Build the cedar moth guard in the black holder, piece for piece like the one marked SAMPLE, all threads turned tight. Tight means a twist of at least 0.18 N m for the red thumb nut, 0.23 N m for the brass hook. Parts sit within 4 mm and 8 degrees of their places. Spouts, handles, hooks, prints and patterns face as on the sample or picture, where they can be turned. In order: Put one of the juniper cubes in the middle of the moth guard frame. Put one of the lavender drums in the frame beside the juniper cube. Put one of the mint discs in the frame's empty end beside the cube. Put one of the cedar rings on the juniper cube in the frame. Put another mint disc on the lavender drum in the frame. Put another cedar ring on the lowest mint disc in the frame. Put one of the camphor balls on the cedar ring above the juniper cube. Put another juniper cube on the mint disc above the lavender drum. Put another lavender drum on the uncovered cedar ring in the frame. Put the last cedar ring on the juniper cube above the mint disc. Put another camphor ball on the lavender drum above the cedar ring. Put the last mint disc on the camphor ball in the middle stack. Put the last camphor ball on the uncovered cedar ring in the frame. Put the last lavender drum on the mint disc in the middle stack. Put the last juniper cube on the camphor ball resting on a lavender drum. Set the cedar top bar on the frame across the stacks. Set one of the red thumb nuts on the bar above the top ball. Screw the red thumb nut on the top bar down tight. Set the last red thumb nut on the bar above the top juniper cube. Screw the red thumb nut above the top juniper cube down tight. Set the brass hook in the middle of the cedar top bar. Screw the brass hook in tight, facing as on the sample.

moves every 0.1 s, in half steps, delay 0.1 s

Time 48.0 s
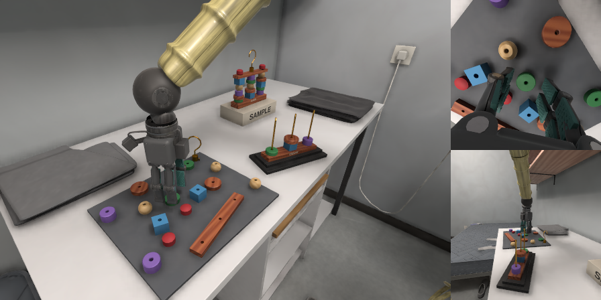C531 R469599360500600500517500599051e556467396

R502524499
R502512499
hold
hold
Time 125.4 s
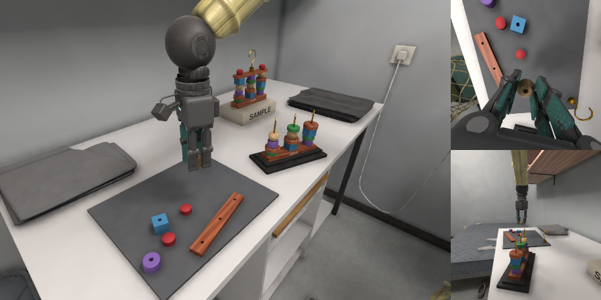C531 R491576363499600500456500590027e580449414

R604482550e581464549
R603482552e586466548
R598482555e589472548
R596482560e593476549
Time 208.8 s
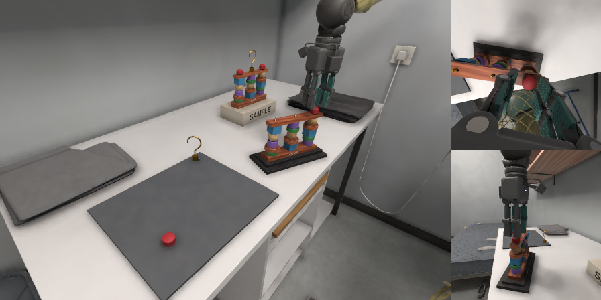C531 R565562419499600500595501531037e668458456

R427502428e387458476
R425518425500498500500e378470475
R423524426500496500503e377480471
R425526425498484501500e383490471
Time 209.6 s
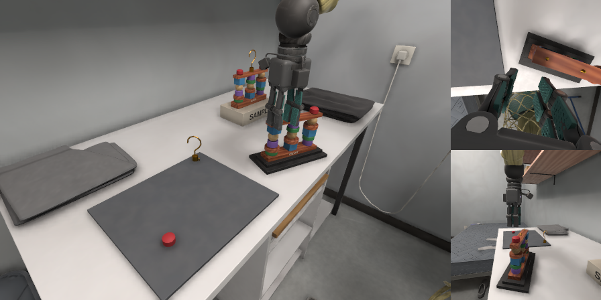C531 R533568388501600500582499557040e618452444

R423526426498420501500e403534473
R423524426498418504500e407534469
R423526426498418504500e409540468
R425526428498420501500e412544465
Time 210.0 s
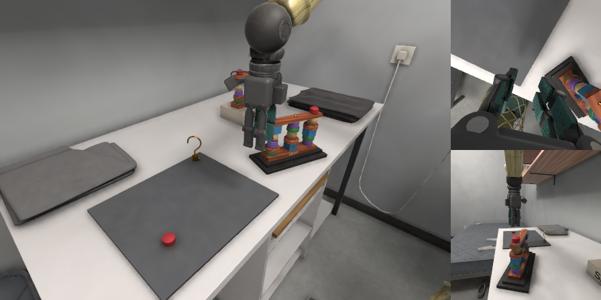C531 R519572374500600500544500590040e602457439

R425526428498420501500e412548459
R422524428498420501500e417548458
R420524426500418503500e418550454
R423526426500418503500e421552452
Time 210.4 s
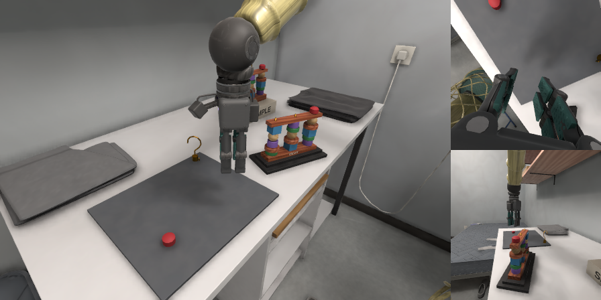C531 R500578356501600500479500598040e579470427

R423526426500420503500e426550448
R425526428498426501500e428552444
R425530428498436501500e432552440
R430536434500452503500e436550439
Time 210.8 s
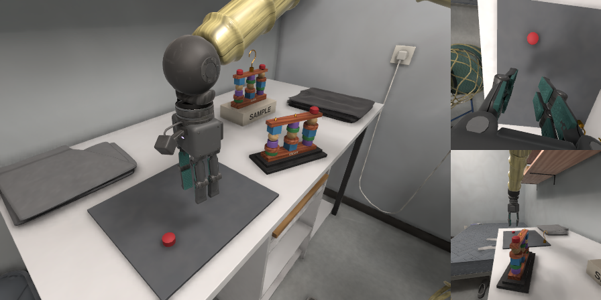C531 R484584340501600500429501571040e563481415

R440540446500470503500e447546445
R460538463500486503500e465536462
R480534483e479528479
R492522497
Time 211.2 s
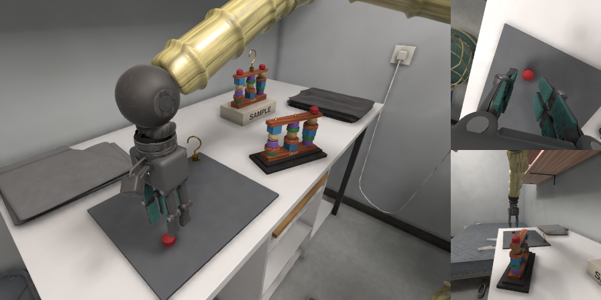C531 R473592330501600500417501556040e554489406

hold
hold
hold
hold
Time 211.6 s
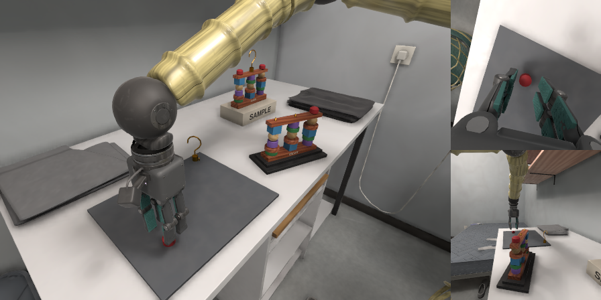C531 R473594329500600500417500556040e554490406

hold
R501500502
hold
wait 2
R500514500
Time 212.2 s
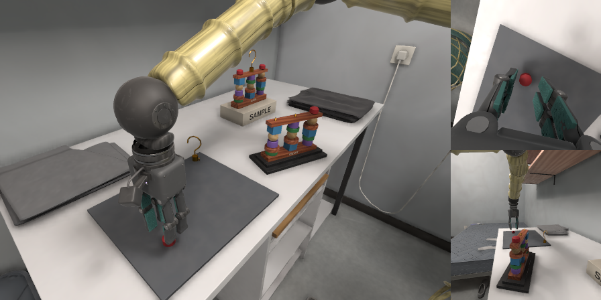C531 R473594330500600500417500556040e554490406

R503530500
R503538500
R500536500
R500522500
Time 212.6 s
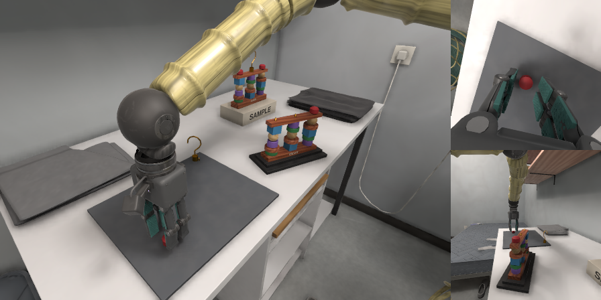C531 R473600330500600500417500556040e553493405

hold
hold
R502498499500500500472
hold
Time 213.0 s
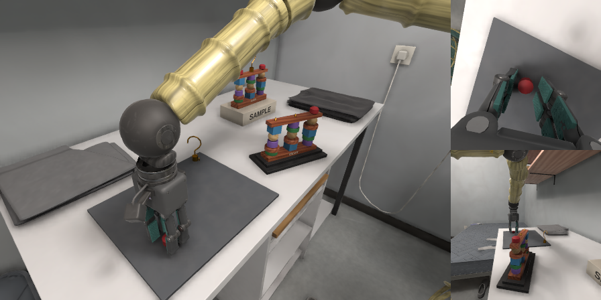C531 R473602330500600500417500556040e553493405

hold
hold
hold
hold
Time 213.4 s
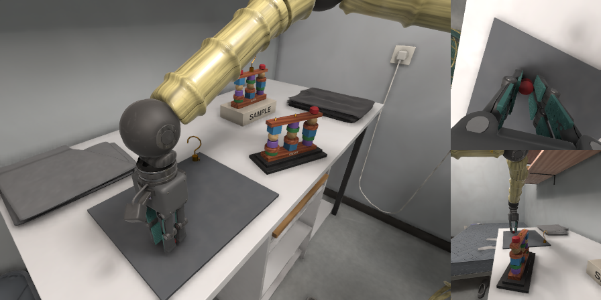C531 R473602330500600500417500556023e553493405

R500484500e503496503
R503466503e509486511
R516446518e522466523
R533436535500498500500e537456540
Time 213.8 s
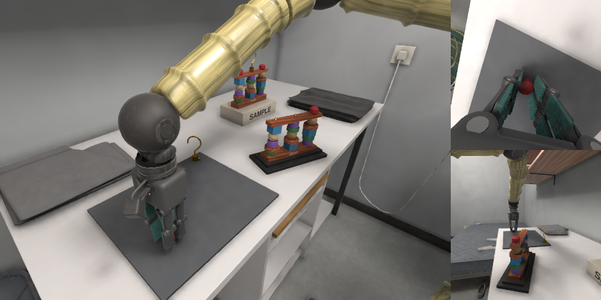C531 R474597330500600500417500556023e555489407

R550438555500492500500e551460559
R560450567500484497500e562462568
R567460572500464497500e568472573
R568466573499442498500e574482576
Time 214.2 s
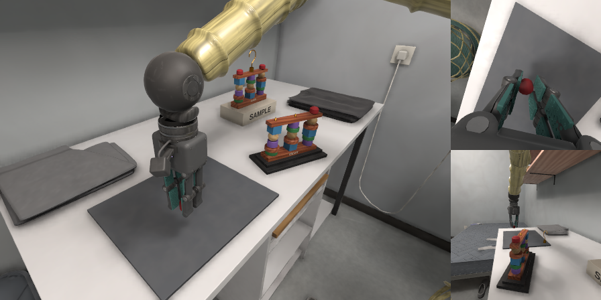C531 R485585343499600500412500548023e568481422

R570466575500428500500e578490578
R571466576502422499500e581496576
R570468575502420499500e585496572
R568468576500420497500e587498567
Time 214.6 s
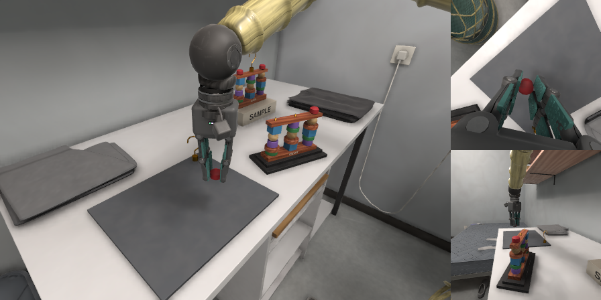C531 R500578359499600500400499497023e586480438

R568466576500420497500e590502565
R570466575499420498500e595502561
R570468575500420500500e598502555
R568466576500420500500e600506551
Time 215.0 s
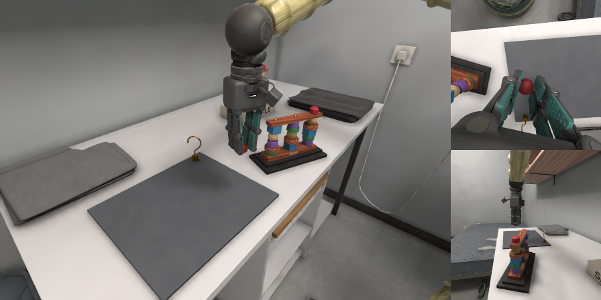C531 R515571375499600500418499442023e606480451

R570466575502420499500e601508547
R570468575502420499500e602510542
R570468575500420497500e604512537
R568466576500422497500e605514533
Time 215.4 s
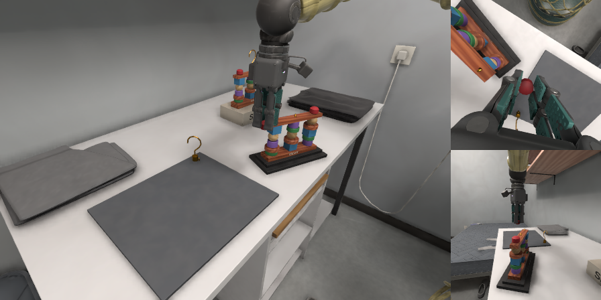C531 R529563391499600500465500406023e629482461

R565470573502430499500e600516527
R559478565502442499500e591518522
R545490549502462499500
R526500530499482498500
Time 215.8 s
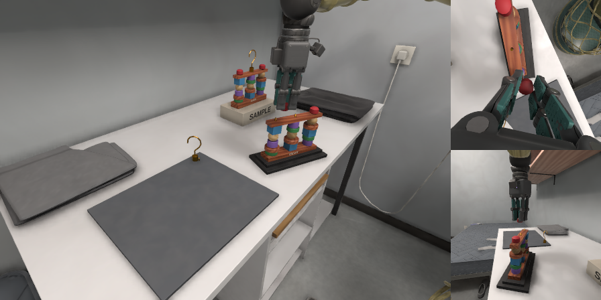C531 R543558406499600500511500401023e648486466

R512504514
R503502503502500499500
hold
hold
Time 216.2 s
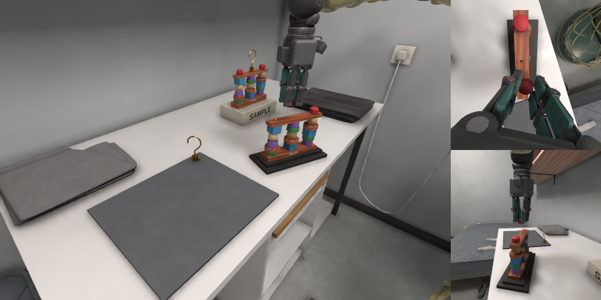C531 R545558409500600500516500401023e651486466

hold
hold
hold
R500500497
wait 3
R487502498
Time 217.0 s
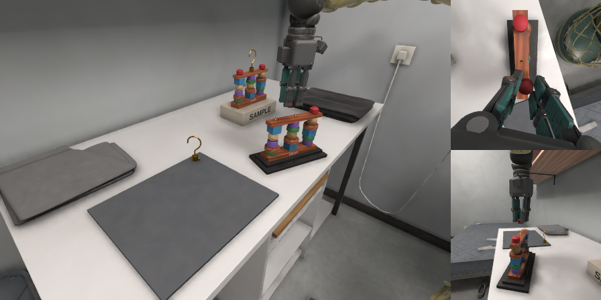C531 R545558408500600500515500401023e650486466

R474508494
R458516491
R454522489
R468524491
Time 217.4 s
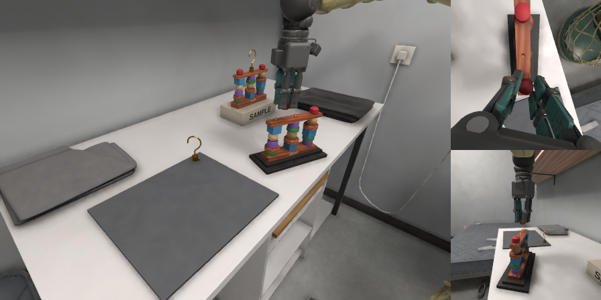C531 R539561407501600500515500401023e642485465

R488526495500502503500e487514500
R499522498500516503500e496514501
R500516500500532500500e498506501
R499512498500538500500e497502500
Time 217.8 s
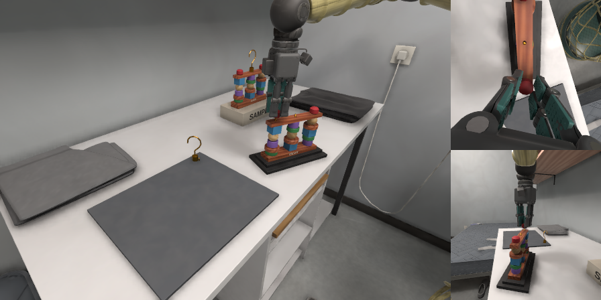C531 R536566407500600500507500400023e640487465

R500512497500542500500e497502500
R502508499500564500500e499496498
R500504500500588500500e499496498
R499504498500600500500
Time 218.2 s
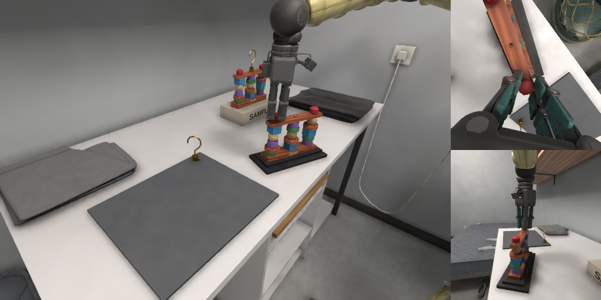C531 R536567406500600500466500406023e639487464

R499504498500602500500e497490497
R499504498500602500500
R499504498500604500500e497492497
R500504500500604500500
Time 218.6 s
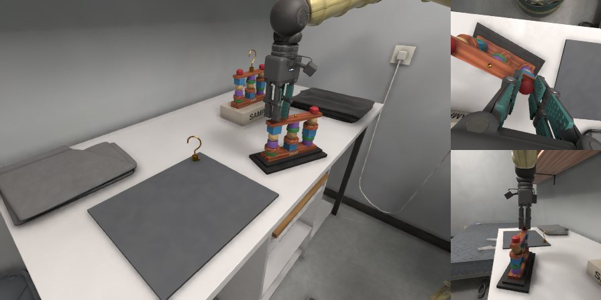C531 R536567406500600500411500455023e639484464

R500504500499602498500e497492497
R500504500499602498500
R499504498500602500500e497492497
R499504498502602499500
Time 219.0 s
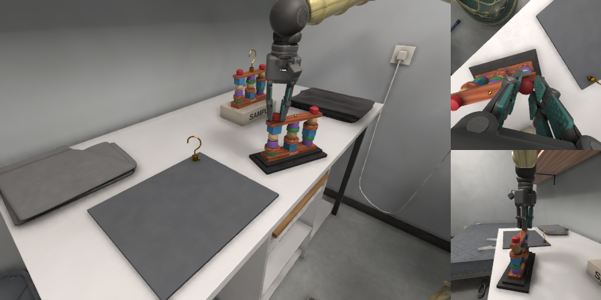C531 R536567406500600500404500529023e639481463

R500504500500602500500e500490497
R500504500500602500500
R500504500500602500500e496490495
R499504498500602500500
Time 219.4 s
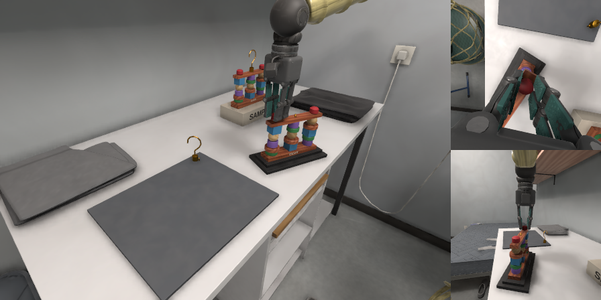C531 R536567406500600500450500587023e638478462

R499504498499602498500e496490495
R499504498499602498500
R500504500500602500500e495488494
R500504497500602500500e496490495
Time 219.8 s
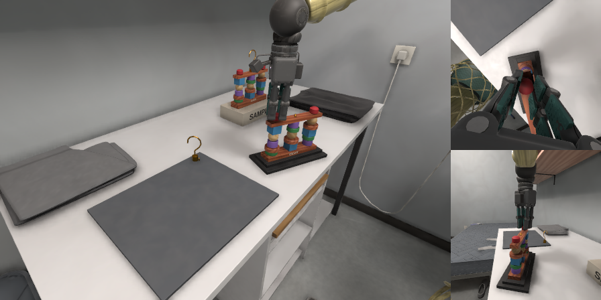C531 R536567407500600500523500597023e638475461

R499504498500604500500
R499504498500604500500e498484494
R499504498499606498500
R499504498499608498500e493484492
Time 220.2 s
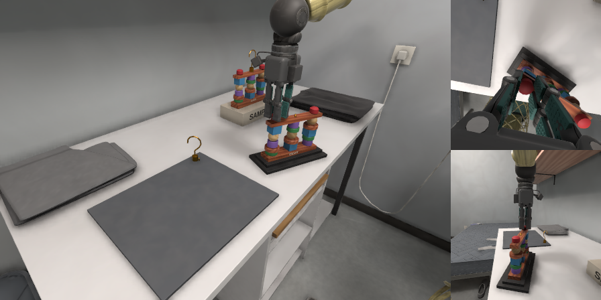C531 R536567407500600500584500554023e637471459

R499504498500608500500e493484492
R500506497500608500500
R500506497500602500500e495482491
R499504498500566500500
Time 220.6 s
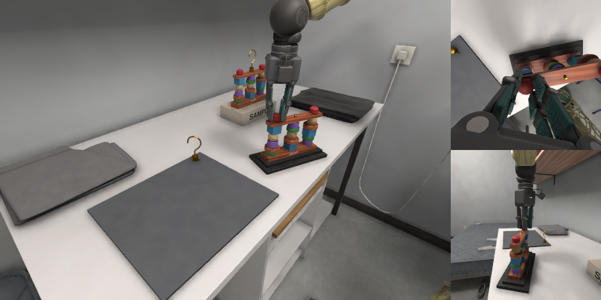C531 R536567407499600500597501477023e637467457

R499504498499526498500
hold
hold
R499504498500500500514
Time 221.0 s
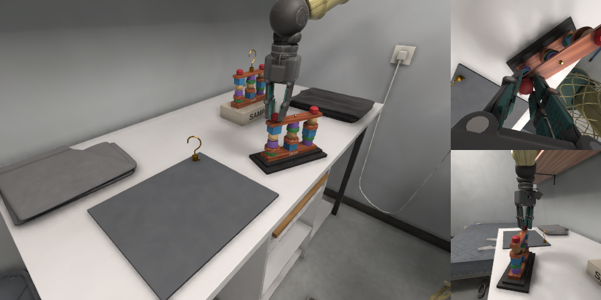C531 R536567407500600500591500458023e636466457

hold
hold
R502500499
R502500499500480500500
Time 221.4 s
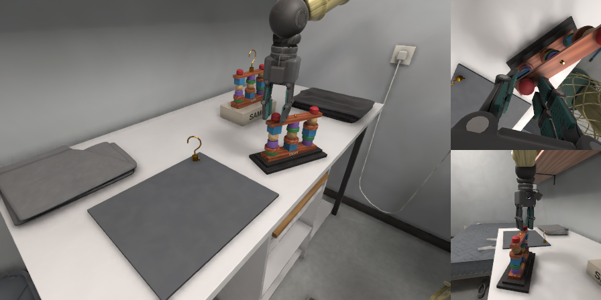C531 R536568407500600500591500458037e636466457

R500500500500440500500e502514506
R500498500500408500500e506522510
R500498500500398500500
R502500499500394500500e502522509
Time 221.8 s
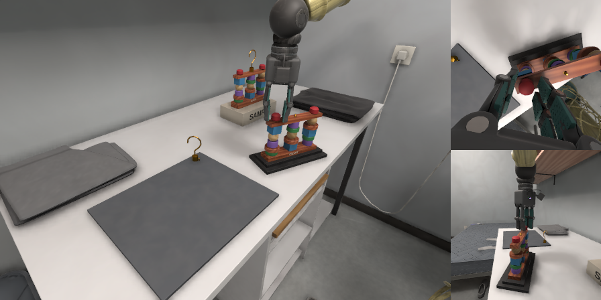C531 R536568407500600500600500505037e637470459

R499500498500394500500
R500500500500396500500e502522509
R499498498500396500500
R500500497500396500500e504520507
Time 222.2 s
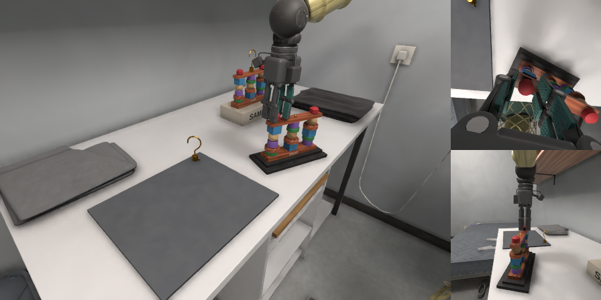C531 R536568407500600500567500574037e638474460

R500500497500396500500
R500500500500396500500e504520507
R500498500500396500500
R500500500500396500500e502516506
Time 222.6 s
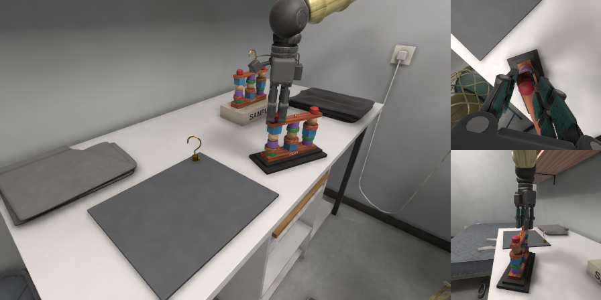C531 R536568406500600500497500600037e638477462

R500500500500396500500
R500500500500396500500e502516506
R499498498498396501500
R500500497499396498500e502516506
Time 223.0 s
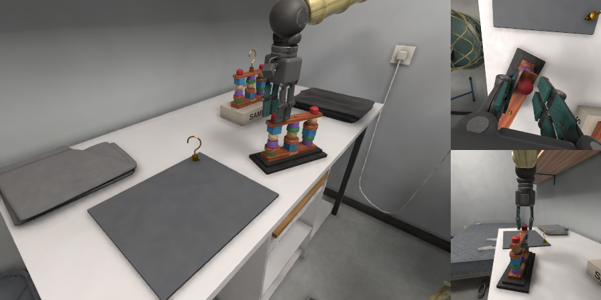C531 R536568407500600500427500569037e639480463

R499498498500396500500
R500500500500396500500e501516504
R502500499500396500500
R502500499498396501500e503514503
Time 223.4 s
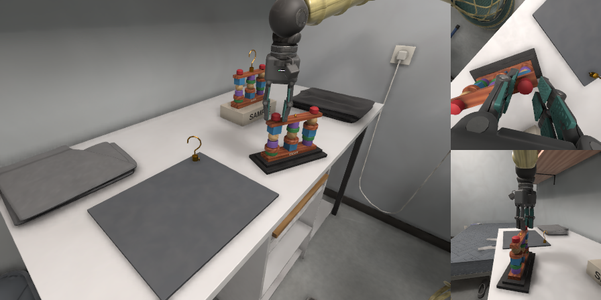C531 R536568407500600500400500498037e639483463

R499498498498394501500
R500498500500396500500e501516504
R500498500500396500500
R500502500500396500500e500512503
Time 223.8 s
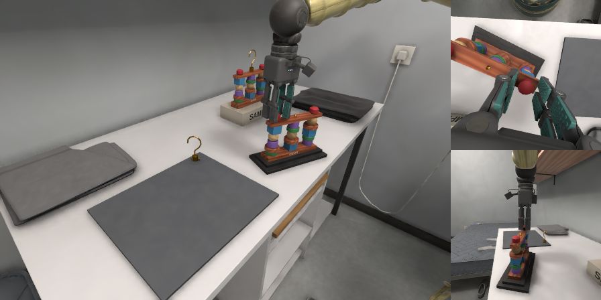C531 R536568406500600500430500429037e639486464

R499500498500396500500
R499498498498396501500e503512503
R499498498498394501500
R502500499500416500500e503510503
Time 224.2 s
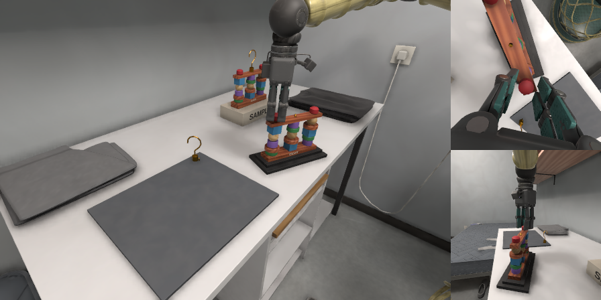C531 R536568406500600500491500400037e639487465

R502500499500456500500
hold
hold
R499498498500500500476
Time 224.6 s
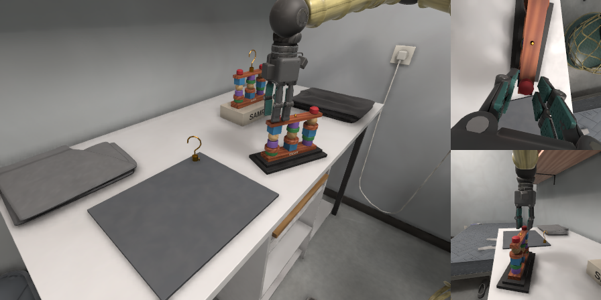C531 R536568407500600500529500404037e640489465

hold
hold
hold
hold
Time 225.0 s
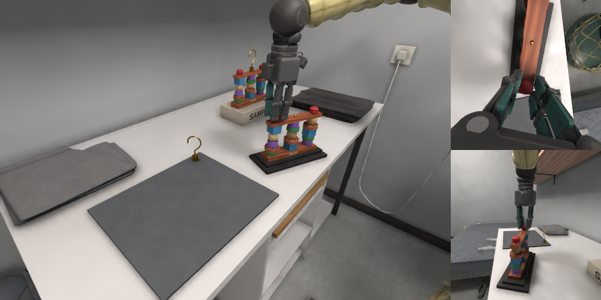C531 R536568407500600500530500404023e640489465

hold
R500500500500520500500
R500500500502560499500e500494500
R500500497502592499500
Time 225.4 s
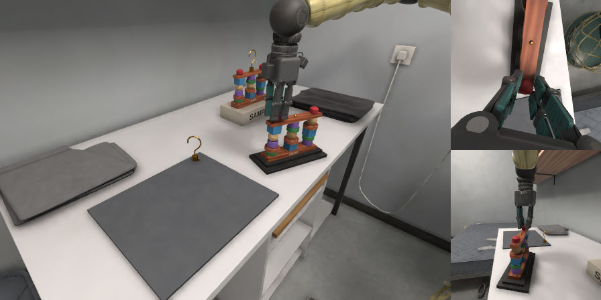C531 R536568407500600500519500402023e640488465

R500500497502604499500e499490498
R500500500500604500500
R500500500500604500500e500490497
R499500498502604499500
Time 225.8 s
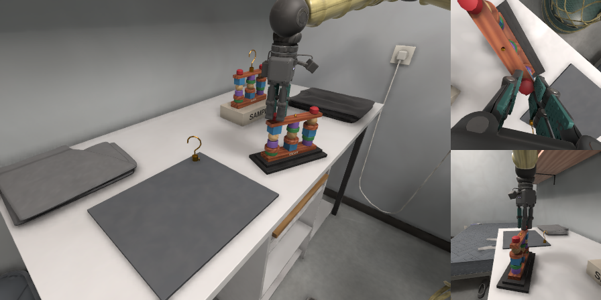C531 R536568407500600500454500411023e639486464

R500500497502604499500e499492498
R499500498502604499500
R500500500500604500500e496490495
R500500500500604500500
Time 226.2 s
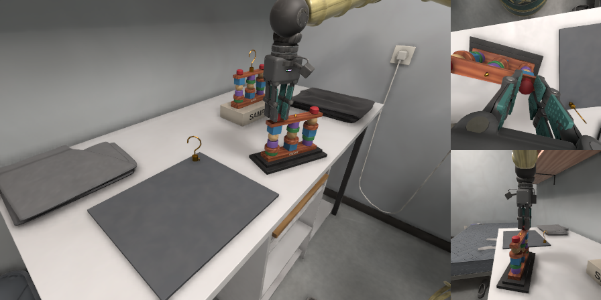C531 R536568406500600500405500469023e639484464

R500500497502604499500e497490497
R499500498500604497500
R499500498499604498500e496488495
R500500497500604500500e496488495
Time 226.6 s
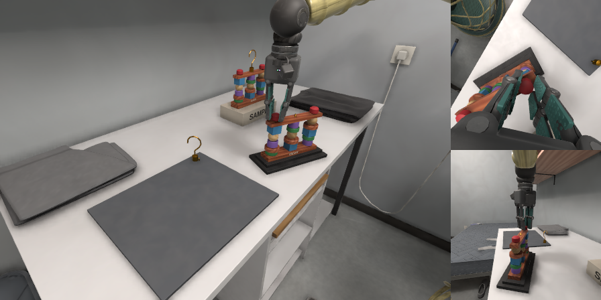C531 R536568407500600500415500552023e639481463

R500502497502604499500
R499500498500604497500e493488495
R499500498499604498500
R499502498500602500500e495486494
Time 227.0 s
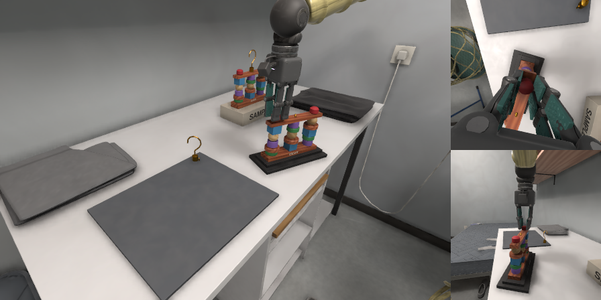C531 R536568407500600500467499594023e638478462

R499502498500604500500
R499502498500604500500e499488496
R499502498499604498500
R499502498499604498500e499486496
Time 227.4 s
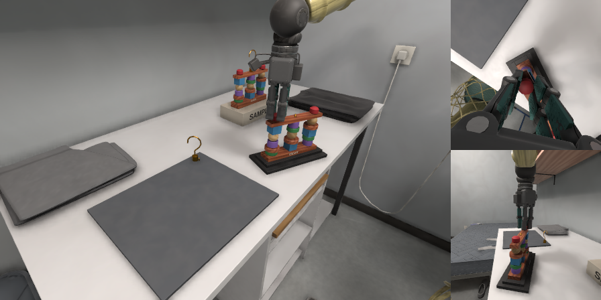C531 R536568407500600500542500591023e638475461

R499502498500604500500
R499502498502604499500e495484494
R499502498502602499500
R499502498500604500500e496482493
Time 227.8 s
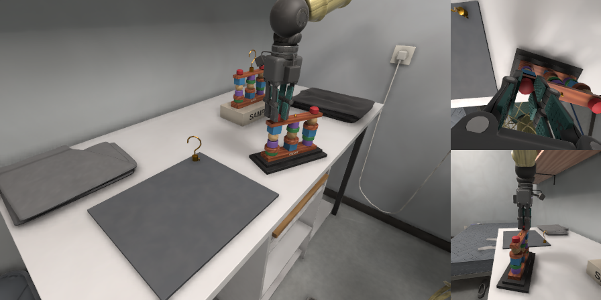C531 R536568406500600500596500526023e637470459

R500502500500604500500
R499502498500604497500e491480489
R499502498500596497500
R500502497500560500500e495492494
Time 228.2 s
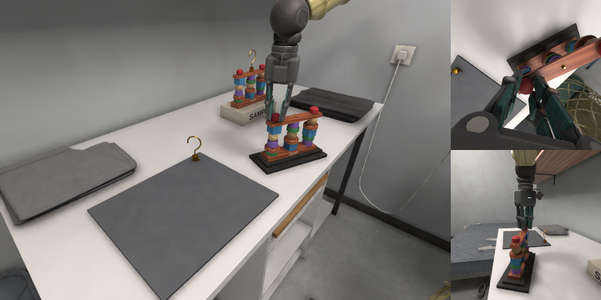C531 R536568407500600500588500452023e636465457

R502502499500522500500
R500502500499504498500
hold
hold
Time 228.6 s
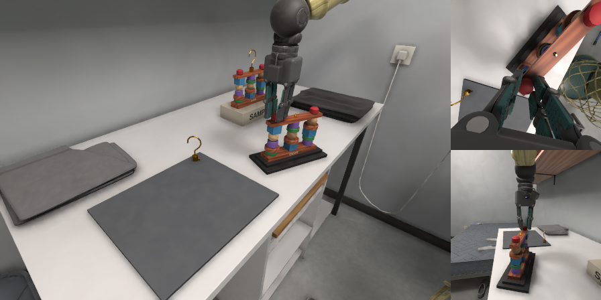C531 R536568407500600500577500437023e636465457

R500502497500498500514
hold
hold
hold
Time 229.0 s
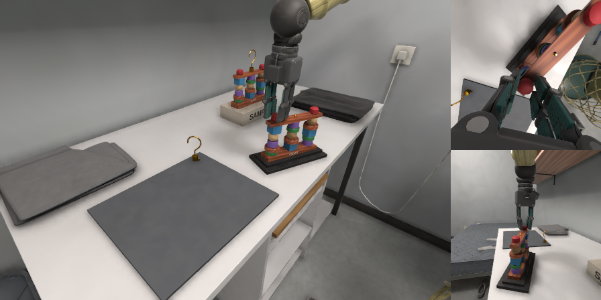C531 R536568406499600500578501437036e636465457

R500498500500494500500
R500498500500458500500
R500500500500418500500e501518507
R499500498500400500500e502526511
